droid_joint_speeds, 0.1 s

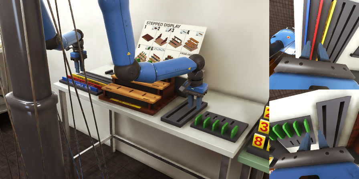R joints 36 2 92 5 -85 -26, 420 -435 92, 17 -2 -98, 16 99 1, 28. L joints 16 21 69 0 -90 -117, 542 351 102, 0 0 -100, 98 -18 0, 27. Torso joints 845. Base. Camera -677 -716 636, 81 44 -39, 48 -88 0

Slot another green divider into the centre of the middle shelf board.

[0.18, 0.07, -0.23, 0.03, 0.15, -0.19, 0.70, 0.00, 0.00, 0.01, 0.00, 0.00, 0.00, 0.72, 0.000, 0.000, 0.000, 0.00]
